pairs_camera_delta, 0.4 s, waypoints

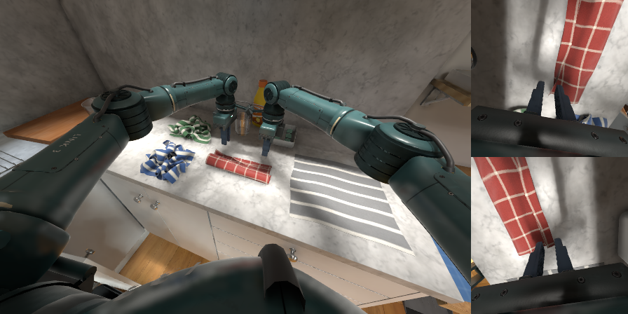R 113 -24 585, -3 78 62, 39 -56 73, 20. L -39 -68 628, -3 78 62, -37 57 -73, 20. Base. Head 12 42. Camera 1358, 0 -74 -67

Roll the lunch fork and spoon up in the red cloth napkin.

R: position x=-12 y=-2 z=-37 rotation rx=+4.0 ry=+1.2 rz=-1.2 | L: position x=-7 y=+5 z=-36 rotation rx=+4.2 ry=+1.3 rz=-1.4 | base forward=+0 left=+0 turn_left=+0.0 | head pan=+0.2 tilt=+0.0
